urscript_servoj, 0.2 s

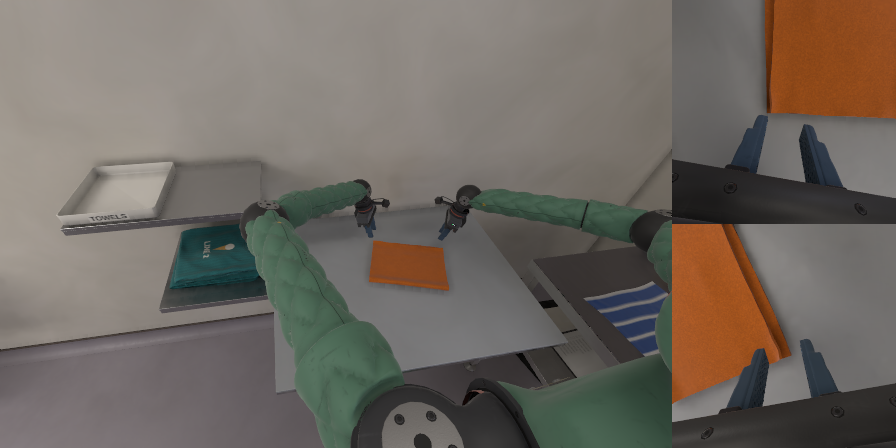R joints 74 40 -94 82 -95 62 -23, 895 -210 85, 8 21 -97, 90 -43 -2, 35. L joints 81 25 -106 68 107 -60 100, 933 77 90, -6 -30 -95, -90 43 -8, 35. Torso joints 831. Base. Camera 31 334 966, 73 -9 -67, -10 -99 2
servoj([1.2996, 0.6905, -1.6464, 1.4241, -1.6503, 1.0819, -0.3984]) # right
rq_move(175) # right
servoj([1.4216, 0.4347, -1.8424, 1.1805, 1.8667, -1.0461, 1.7416]) # left
rq_move(174) # left
set_torso([0.831])
set_base([0.000, 0.000, 0.0000])

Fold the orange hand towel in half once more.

servoj([1.3135, 0.6763, -1.6569, 1.4375, -1.6777, 1.0935, -0.2349]) # right
rq_move(168) # right
servoj([1.4537, 0.4927, -1.8724, 1.2889, 1.8196, -1.0177, 1.6579]) # left
rq_move(167) # left
set_base([0.000, 0.000, -0.0005])
